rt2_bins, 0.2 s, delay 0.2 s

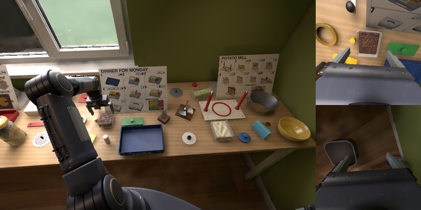R 287 -480 132, 0 0 -100, 0 -100 0, 110. L 473 538 101, 0 0 -100, 44 -90 0, 110. Base. Head 20 48. Camera 47 28 811, 63 23 -75, 34 -94 0

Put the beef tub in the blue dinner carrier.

0 128 128 128 128 128 128 0 128 129 128 128 128 128 0 128 128 128 128 128
